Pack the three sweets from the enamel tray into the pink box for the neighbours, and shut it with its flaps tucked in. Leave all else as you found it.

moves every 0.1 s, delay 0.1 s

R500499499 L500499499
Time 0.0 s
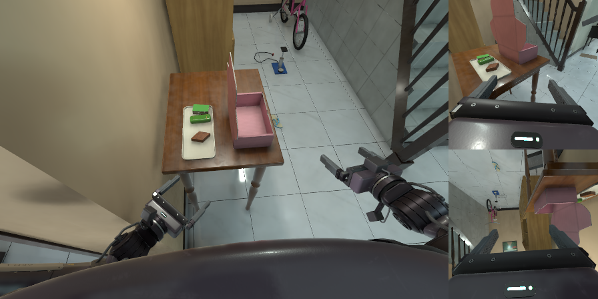C558 R584625323481544587402499479110e567610196 L477646305558525578578510438110e377584246

R500498499 L500498499
R500493499e500494500 L500493499e500494500
R501487499e500487500 L500487499e501487501
R501481499e500481500 L500481499e500482500
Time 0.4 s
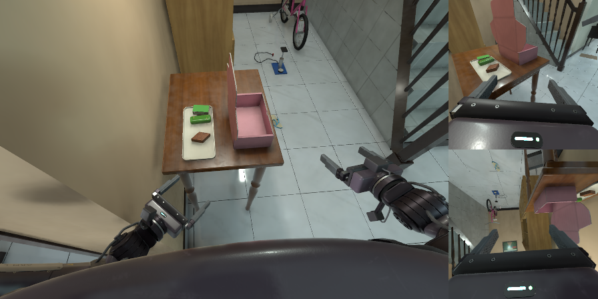C558 R583625323481545587402499479110e567611196 L477645304558525578578510438110e377584246

R500477499e501479500 L500477499e499479499
R500474499e503479500 L500474499e498477499
R500476499e502480501 L500476500e499478500
R500479499e500480501 L501479499e500480500
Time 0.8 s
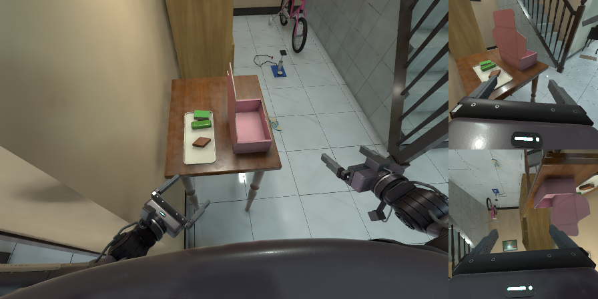C558 R584624323481545587402500479110e568611196 L477644305558525578578510438110e377584245

R500480499e499480500 L501480499e501480500
R500479499e500480500 L500479499e500480500
R500480499e500480500 L500480499e500480501
R500479499e500480500 L500479499e500480500
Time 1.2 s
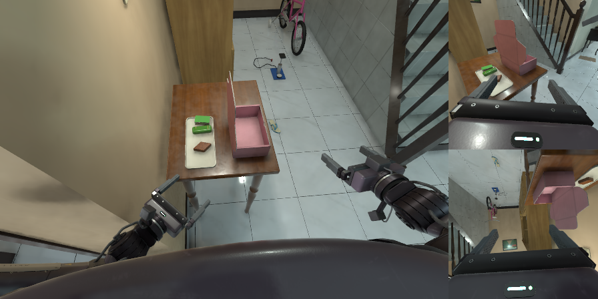C558 R584624323481545587402499479110e568610196 L477644305558525578578510438110e377583245

R500479499e500480500 L500479499e500480500
R500479499e500480500 L500480499e500480500
R500480499e500480500 L500480499e500480500
R500480499e500480500 L500480499e500480500
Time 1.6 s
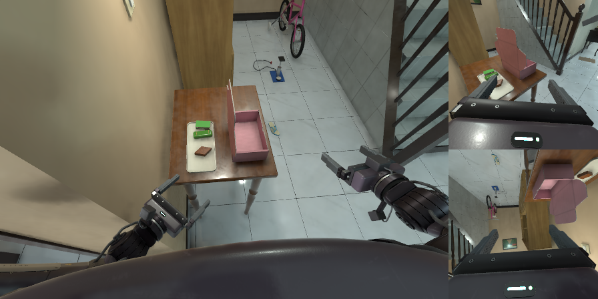C558 R583623323481545587402499479110e568611196 L477644305558525578578510438110e377584245

R501481499e499480500 L500480499e501481501
R501481499e499480501 L500481499e501481501
R500483499e497480500 L500484499e502482501
R500489499e497485500 L500489499e502487502
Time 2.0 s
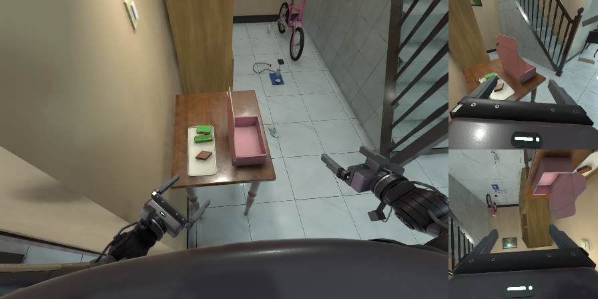C558 R584624323481545587402499479110e568611196 L477645305558525578578510438110e377584246

hold
R500499499
hold
hold
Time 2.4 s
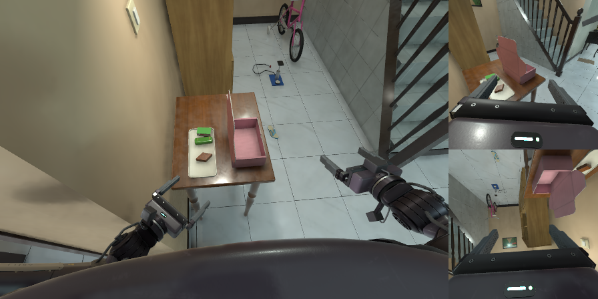C558 R584626323481545587402499479110e567610196 L477646305558525578578510438110e378584246

hold
hold
R501503499499500503500
R503510499496501506500e510498501
R505518499493503510500e517496501 L501499499
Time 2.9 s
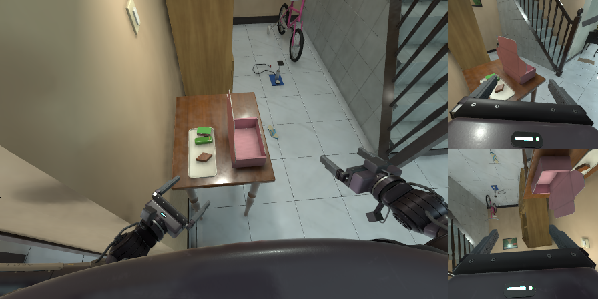C558 R584627323480545587402496479110e567610197 L477646305558525578578510438110e378584246

R507526498491504515500e522495502
R510532496488505518500e527494504
R513537494484507520500e532491506
R516542491481509521500e536488508
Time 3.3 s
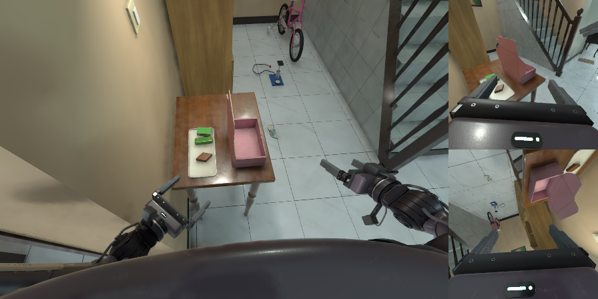C558 R587639322474553580405471488110e577608197 L477646304558525578578510438110e377584246

R521545488479512522500e538486510
R526547485477515522500e539484512
R531546482475517520500e539481515
R536543479474520518500e538479518
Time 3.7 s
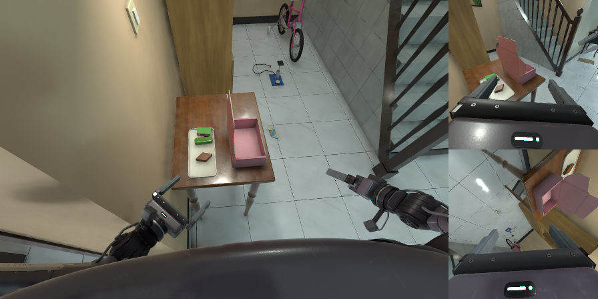C558 R595657318468565568418444515110e593602201 L477646304558525578578510438110e377584246

R541538477474522516500e536477519
R544532476475523513500e533477520
R546526476477523509500e529477520
R546519478479523507500e525478521
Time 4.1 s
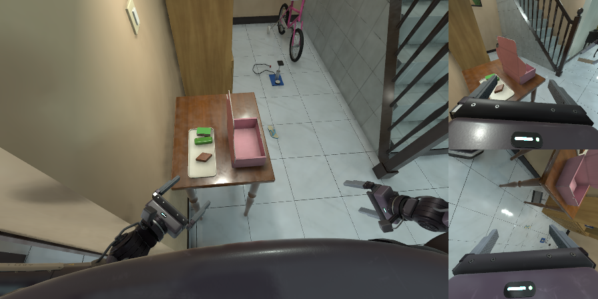C558 R615676307469582548450443565110e608593209 L477646304558525577578510438110e377584246

R543513480482522505500e521480520
R539508483485519502500e517482517
R533504486488516501500e513485515
R525501490492512500500e509489512
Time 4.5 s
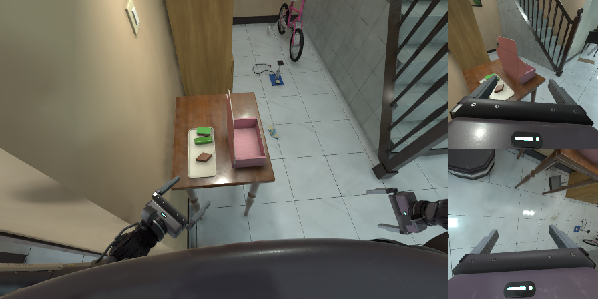C558 R634682299476591534478460589110e617584218 L476646304558525578578510438110e377584246

R515499493495508499500e506493507
R506499496
hold
R500499499500500500500
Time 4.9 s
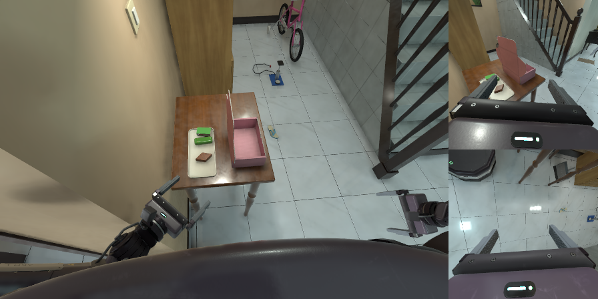C558 R640682297479593531487466593110e620580221 L476646304558525578578510438110e377584246

hold
R499499499
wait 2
R498498498
hold
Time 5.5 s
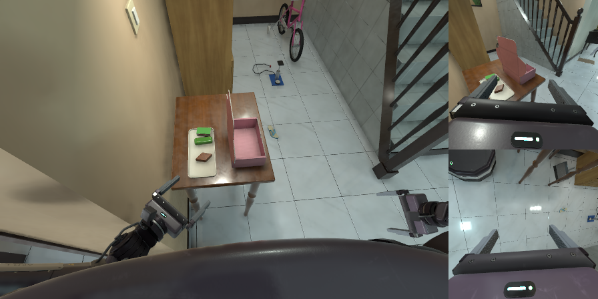C558 R640682297479593531487466593110e620580221 L476646304558525578578510438110e377584246

R498498498
hold
hold
hold
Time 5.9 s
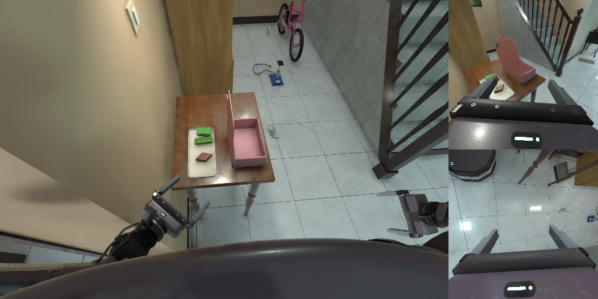C558 R640682297479593531487466593110e620580220 L476646304558525578578510438110e377584246

B500498502
B499495506
B497492511
B496488515
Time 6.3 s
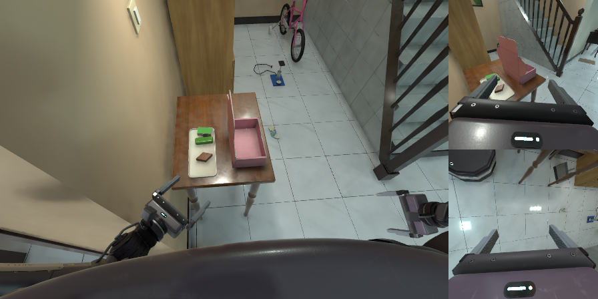C558 R640682297479593531487466593110e620580220 L477646304558525578578510438110e377584246

B496484520
B495480525
B494477529
B493473533
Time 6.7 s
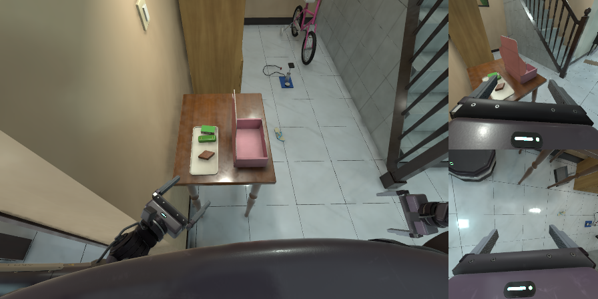C558 R640682297479593531487466593110e619580219 L477646304558525577578510438110e376584248

B493470537
B492467541
B491464545
B491461549
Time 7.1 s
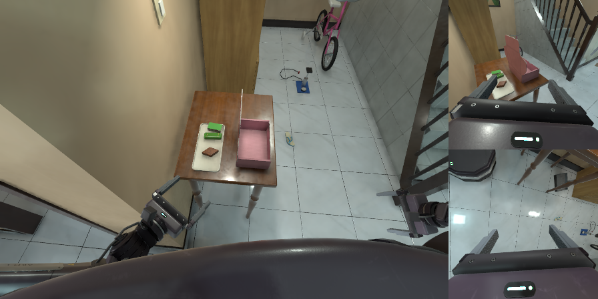C558 R640682297479593531487466593110e618580219 L477646304558525577578510438110e376584248

B490458552
B490456556
B489453559
B489450562
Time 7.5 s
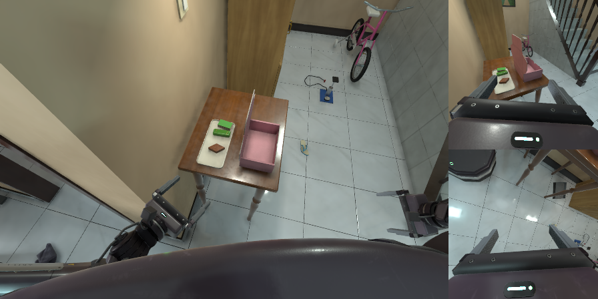C558 R640682297479593531487466593110e618580218 L477646305558525578578510438110e375584250

B488447565
B488446567
B488444570
B488442572
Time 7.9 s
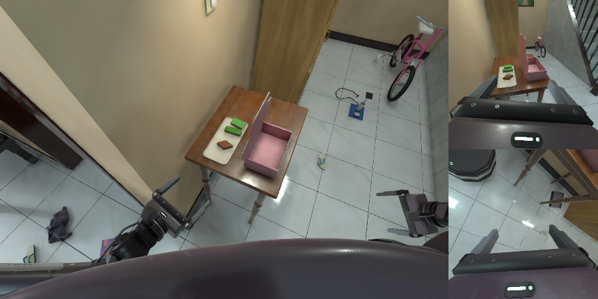C558 R640682297479593531487466593110e617580218 L477646305558525578578510438110e375584250

B487441574
B487440575
B487438577
B487437578
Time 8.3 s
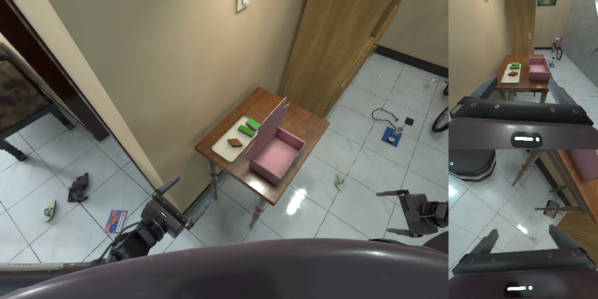C558 R640682297479593531487466593110e620580221 L477646305558525578578510438110e377584246

B487437579
R500500500 B487437579
B487436579
B487436579
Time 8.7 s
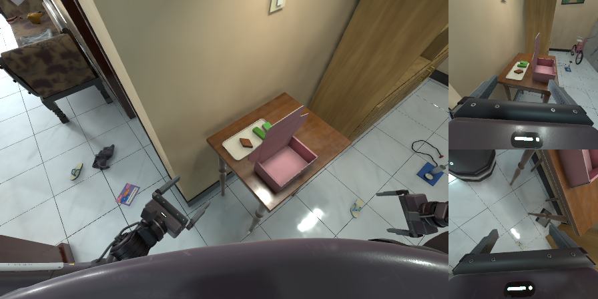C558 R640682297479593531487466593110e617580218 L476646305558525578578510438110e374584251

B487437579
B487437579
B487437577
B487438576
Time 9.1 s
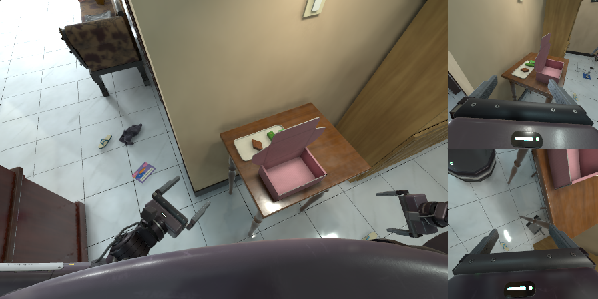C558 R640682297479593531487466593110e620580221 L476646305558525578578510438110e377584246

B487440575
B487441574
B487442572
B488444570
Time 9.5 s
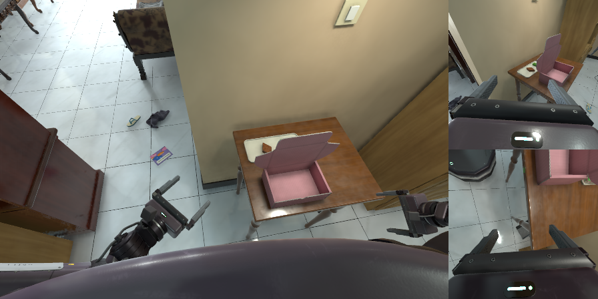C558 R639682297479593531487466593110e617580218 L476646305558525578578510438110e374584250

B489446567
B489448565
B489451562
B489453559
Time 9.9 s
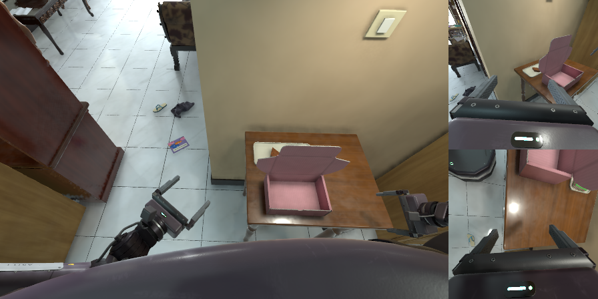C558 R639682297479593531487466593110e617580218 L476646305558525578578510438110e375584250

B489456555
B490458552
B491461549
B491464545
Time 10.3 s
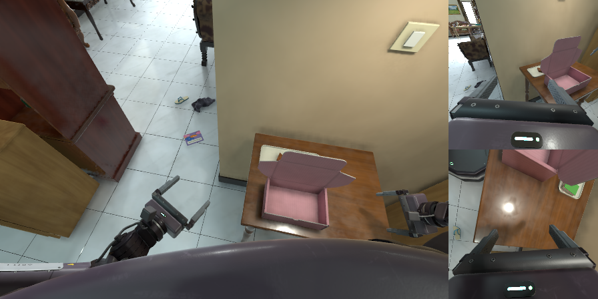C558 R639682297479593531487466593110e618580219 L476646305558525578578510438110e375584249

B492467541
B493471537
B493474533
B494477529
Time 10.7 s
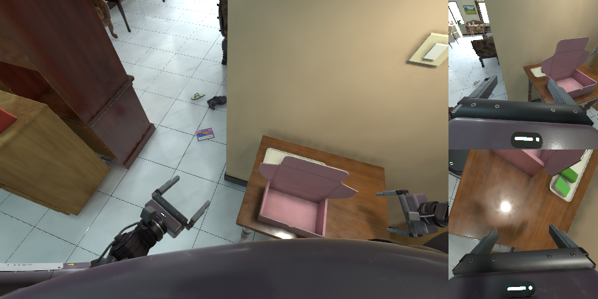C558 R639682297479593531487466593110e619580221 L476646305558525578578510438110e376584246

B495481524
B496485520
B497488515
B498491511
